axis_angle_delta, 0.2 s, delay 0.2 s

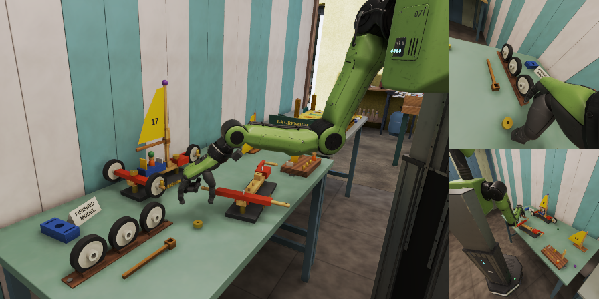R 561 -190 89, 0 0 -100, 100 -10 0, 44, tips 15 7 125, 15 89 125, 6 43 75, -10 40 66. Base. Camera 660 579 493, -21 -93 -31, -98 21 3

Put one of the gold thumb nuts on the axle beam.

position: -0.4 0.4 -2.9; rotation: 0.02 0.00 1.00 0.5; gripper: 2.6; thumb: 0.0 0.8 0.0; index: 0.0 -1.0 0.0; middle: -0.1 0.0 0.0; ring: 0.0 0.0 0.1
base: 0.0 0.0 0.0
